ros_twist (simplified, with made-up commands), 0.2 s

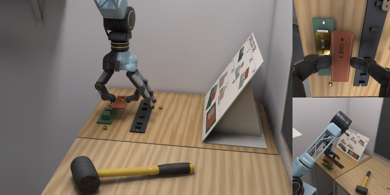R 660 115 52, 4 -1 -100, 95 -32 4, 34, tips 0 -30 158, 30 105 171, 0 27 160, -30 105 171. Camera 405 -1407 604, 21 92 -33, 98 -20 4

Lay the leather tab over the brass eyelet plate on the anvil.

twist: {linear: {x: -0.100, y: 0.005, z: -0.017}, angular: {x: 0.00, y: 0.00, z: 0.00}}
gripper: {position: 0.019}
thumb: {thumb_x: 0.000, thumb_y: 0.000, thumb_z: 0.000}
index: {index_x: 0.000, index_y: 0.000, index_z: 0.000}
middle: {middle_x: 0.000, middle_y: 0.000, middle_z: 0.000}
ring: {ring_x: 0.000, ring_y: 0.000, ring_z: 0.000}
